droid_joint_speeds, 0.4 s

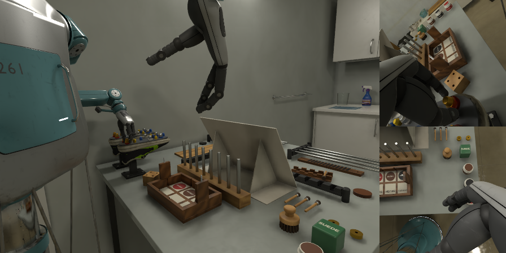R joints 84 18 -70 82 -84 95 -115, 412 -6 423, -72 23 -65, 69 19 -70, 96, tips 15 -12 123, 21 106 124, 4 106 125. L joints -51 21 66 100 92 -84 -85, 59 534 184, 0 0 -100, -85 53 0, 12, tips 16 -28 124, 15 -66 126, 7 -44 74. Torso joints 477. Base. Camera 482 -394 416, -13 97 -18, 99 13 -4

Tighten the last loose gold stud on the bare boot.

[0.00, 0.00, 0.00, 0.00, 0.00, 0.00, 0.00, 0.00, 0.000, 0.000, 0.000, 0.000, 0.000, 0.000, 0.000, 0.000, 0.000, 0.12, -0.27, 0.30, 0.29, -0.20, -0.02, 0.57, 0.87, 0.000, 0.000, 0.000, 0.000, 0.000, 0.000, 0.000, 0.000, 0.000, 0.000, 0.000, 0.000, 0.000]
